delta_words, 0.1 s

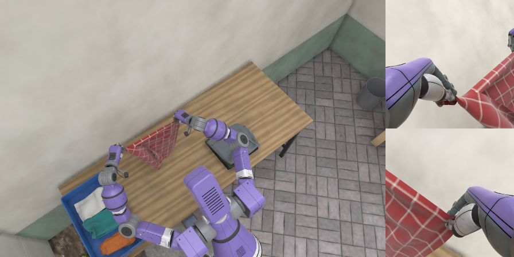R -165 1545 783, -32 94 14, -61 -31 73, 0, tips 16 49 121, 21 57 126, 3 52 124, -13 49 122. L -448 1467 579, 8 85 51, 4 51 -86, 0, tips 13 -48 124, 22 -55 127, 1 -52 126, -13 -47 122. Base. Camera 1983, -4 90 43, 100 5 0

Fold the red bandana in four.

R left 11 up 11 away 13 tipaway 3 cw 1 tipright 1t504527483i499476488m502493495r500500500 L left 14 down 10 away 8 tipnear 2 ccw 6 tipleft 1t507460477i496528486m504512493r500500500
